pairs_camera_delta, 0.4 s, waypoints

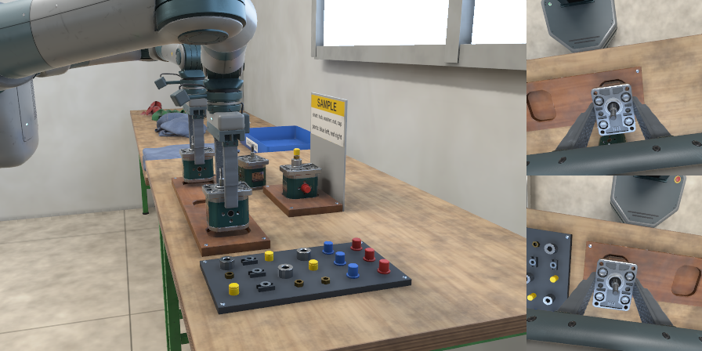R -71 39 982, 1 97 25, -27 -24 93, 67. L -175 -50 1336, 1 97 25, -28 -24 93, 67. Base. Camera 368, -1 -97 -25

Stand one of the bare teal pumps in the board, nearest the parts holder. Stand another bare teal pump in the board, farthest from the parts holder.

R: position x=+0 y=+10 z=+2 rotation rx=+0.1 ry=-0.3 rz=+0.3 grip=-10 | L: position x=+0 y=+12 z=+3 grip=-10 | base forward=+0 left=+0 turn_left=+0.0
